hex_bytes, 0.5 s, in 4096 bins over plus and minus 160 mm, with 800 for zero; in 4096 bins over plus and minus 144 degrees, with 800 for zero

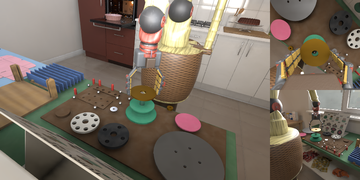R 61 348 551, 0 100 0, -97 0 -24, 111. Camera 483, 4 53 85, 100 -7 0

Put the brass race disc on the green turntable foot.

8067D99048008028003E2
